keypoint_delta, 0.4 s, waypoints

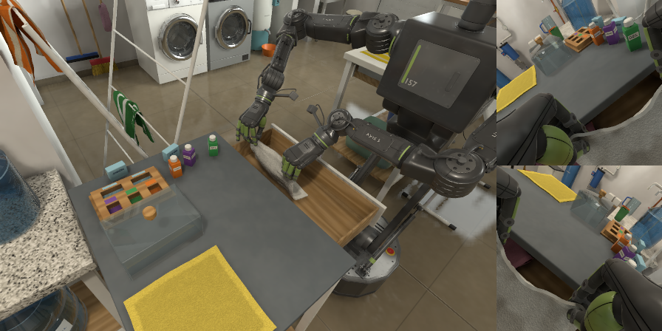R 59 615 753, 3 98 -17, -65 -11 -75, 0, tips 16 34 123, 22 48 125, 4 44 124, -12 47 122, -27 86 110. L 162 618 618, -17 98 6, 87 12 48, 0, tips 14 -38 124, 21 -51 126, 2 -48 124, -13 -47 122, -28 -49 110. Base. Camera 1495, 4 70 72, 100 -6 0

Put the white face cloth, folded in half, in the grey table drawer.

R504507503488499490488497490t504533484i496480489m502492495r500501500 L504507504490500490491498490t506462479i497524488m503509495l500499500 B500500500
